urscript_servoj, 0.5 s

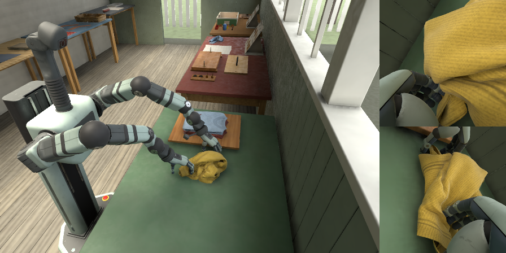R joints 120 4 51 96 38 11 -18, 545 24 817, 3 0 -100, 94 35 3, 69, tips 12 -2 104, 17 80 105, 3 80 105, -10 81 102. L joints 120 -11 -22 76 -29 -4 5, 657 171 814, 2 0 -100, -96 27 -2, 51, tips 13 -7 105, 17 -71 105, 3 -71 105, -10 -72 102. Torso joints 606. Base. Camera 765 -716 1610, -19 80 -58, 98 22 -2
servoj([2.0866, 0.0630, 0.8816, 1.6690, 0.6676, 0.1903, -0.3134]) # right
rq_move(36) # right
set_thumb([0.012, -0.002, 0.104]) # right
set_index([0.017, 0.080, 0.105]) # right
set_middle([0.003, 0.080, 0.105]) # right
set_ring([-0.010, 0.081, 0.102]) # right
servoj([2.0929, -0.2003, -0.3787, 1.3185, -0.5104, -0.0618, 0.0859]) # left
rq_move(92) # left
set_thumb([0.013, -0.007, 0.105]) # left
set_index([0.017, -0.071, 0.105]) # left
set_middle([0.003, -0.071, 0.105]) # left
set_ring([-0.010, -0.072, 0.102]) # left
set_torso([0.606])
set_base([0.000, 0.000, 0.0000])

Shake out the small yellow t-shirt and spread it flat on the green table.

servoj([2.0878, 0.0589, 0.8822, 1.6568, 0.6744, 0.1568, -0.3190]) # right
rq_move(49) # right
set_thumb([0.012, 0.003, 0.104]) # right
set_index([0.018, 0.078, 0.105]) # right
set_middle([0.004, 0.078, 0.106]) # right
set_ring([-0.010, 0.078, 0.102]) # right
servoj([2.0905, -0.1985, -0.3780, 1.3069, -0.5121, -0.0879, 0.0911]) # left
rq_move(101) # left
set_thumb([0.013, -0.010, 0.105]) # left
set_index([0.018, -0.070, 0.106]) # left
set_middle([0.003, -0.068, 0.106]) # left
set_ring([-0.010, -0.069, 0.102]) # left
